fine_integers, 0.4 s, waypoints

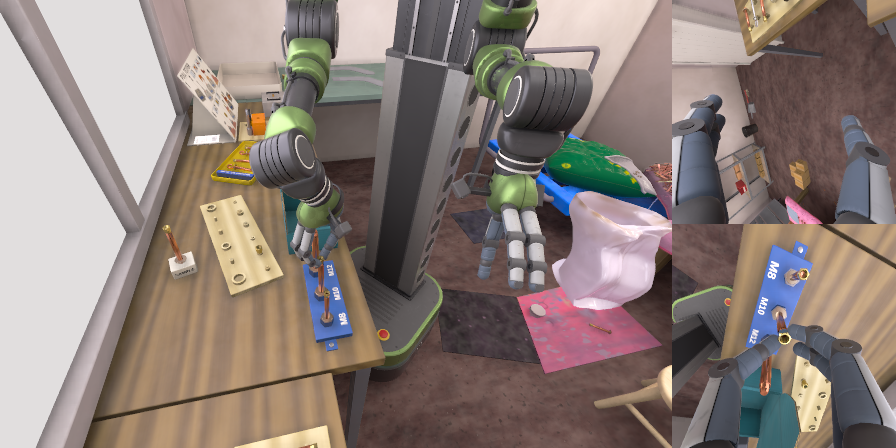R 447 93 142, 9 2 -100, 98 -20 8, 9, tips 0 -12 145, 12 12 146, -12 17 146. L 380 389 258, 62 35 -71, -61 -35 -71, 126, tips 0 75 145, 12 -74 147, -12 -74 147. Base. Camera 759 396 601, -58 -48 -65, -65 76 1
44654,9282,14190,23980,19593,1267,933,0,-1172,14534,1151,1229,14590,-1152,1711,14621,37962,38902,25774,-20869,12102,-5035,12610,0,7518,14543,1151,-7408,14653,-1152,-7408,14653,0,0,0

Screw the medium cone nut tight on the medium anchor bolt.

44080,9876,14215,30557,3230,693,0,0,-743,14382,1152,738,14430,-1151,1790,14626,37978,38923,25759,-20866,12103,-5028,12610,0,7520,14542,1152,-7410,14652,-1151,-7410,14652,-9,-12,0
